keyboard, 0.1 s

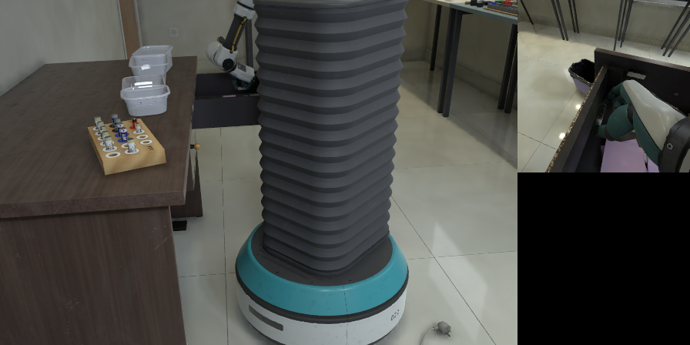R -76 524 1947, -7 85 52, 100 2 10, 29, tips 15 15 124, 15 75 125, 7 44 64, -10 41 57, -21 40 52. Base. Camera 1141, -1 42 91, 100 3 0

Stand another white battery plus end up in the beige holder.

> a11 r11 s11 i5 e1 j4 x15
